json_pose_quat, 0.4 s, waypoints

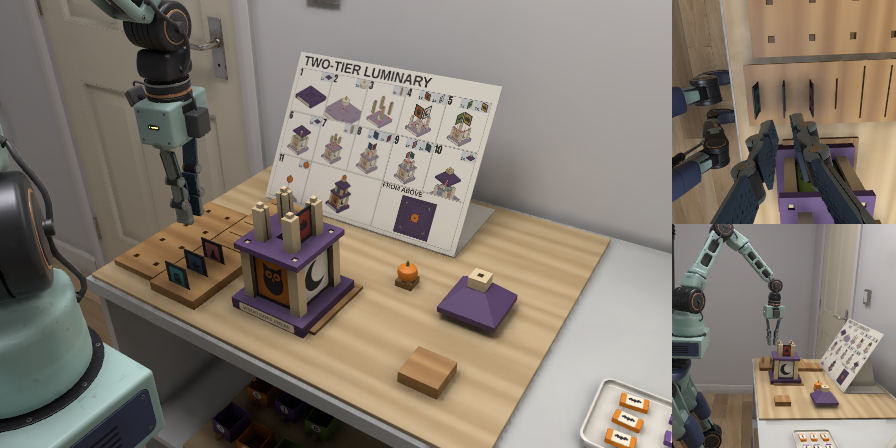R 410 180 955, 0 -1 -100, 97 23 -1, 17. Base. Camera -156 -507 1447, 69 50 -53, 57 -82 -3
{"arm": {"position": [0.410, 0.180, 0.955], "rotation": [0.000, 0.621, 0.784, -0.004], "gripper": 0.017}, "base": [0.000, 0.000, 0.000]}

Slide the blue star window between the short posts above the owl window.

{"arm": {"position": [0.412, 0.189, 0.886], "rotation": [0.000, 0.706, 0.708, 0.002]}}
